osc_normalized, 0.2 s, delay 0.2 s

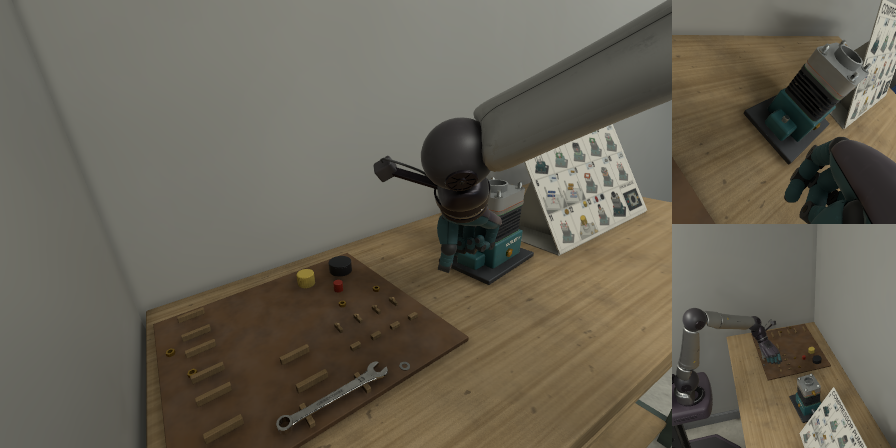R 510 58 129, 7 3 -100, 43 -90 0, 14, tips 17 27 106, 17 67 108, 7 44 74, -10 40 66, -21 39 59. Base. Camera 183 429 417, 82 -42 -40, -48 -87 -9

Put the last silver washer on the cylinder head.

[-0.079, 0.278, -0.109, -0.020, 0.023, 0.031, 0.72, 0.000, 0.000, 0.000, 0.000, 0.000, 0.000, 0.000, 0.000, 0.000, 0.000, 0.000, 0.000, 0.000, 0.000, 0.000, 0.000, 0.000, 0.000]
